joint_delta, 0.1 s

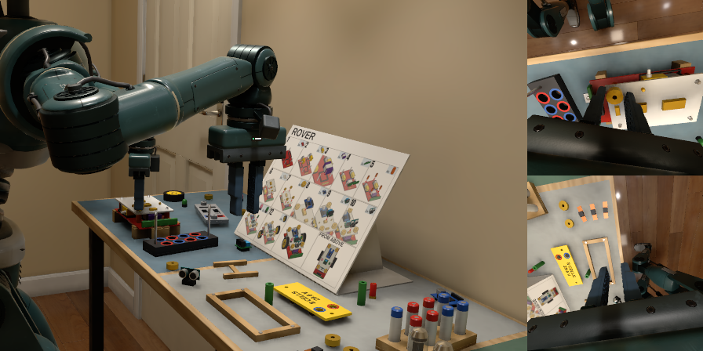R joints 116 102 -103 128 -86 103 -68, 279 -420 221, 0 0 -100, -100 -10 0, 19. L joints 78 52 -98 131 -107 82 60, 317 174 78, -1 0 -100, 35 94 0, 30. Torso joints 408. Base. Camera -180 -1287 471, 48 85 -20, 87 -48 5

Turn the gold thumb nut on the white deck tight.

R500500500500499499500500 L477503524500495510799500 B500500500
